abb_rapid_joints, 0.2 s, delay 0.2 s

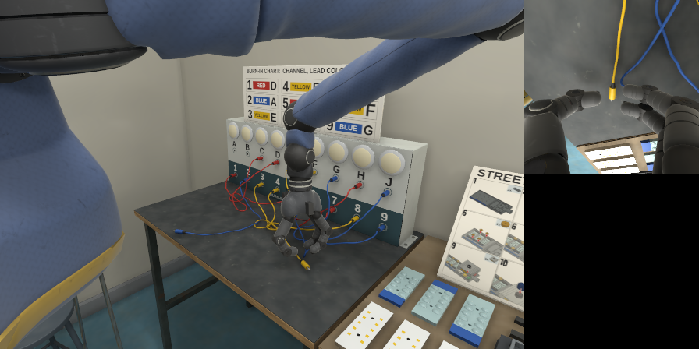R joints 99 53 -128 120 -67 -8 -159, 561 -366 40, -10 -8 -99, 67 -74 0, 30, tips 0 -27 159, 15 25 160, -15 26 160. Torso joints 777. Base. Camera -148 -495 511, 89 31 -33, 32 -95 -1
MoveAbsJ [98.5,52.8,-127.9,119.7,-67.0,-7.7,-158.7], vmax, fine, tool0;
g_MoveTo 30.3;
Set_thumb [0.0,-27.2,159.0];
Set_index [15.2,25.5,160.3];
Set_middle [-15.2,25.8,160.3];
Set_torso [776.7];
Set_base [0.0,0.0,0.0];

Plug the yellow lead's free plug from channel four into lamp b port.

MoveAbsJ [98.4,52.8,-127.9,119.5,-66.9,-7.7,-158.9], vmax, fine, tool0;
Set_thumb [0.0,-27.3,159.0];
Set_index [15.2,25.4,160.2];
Set_middle [-15.2,25.8,160.2];
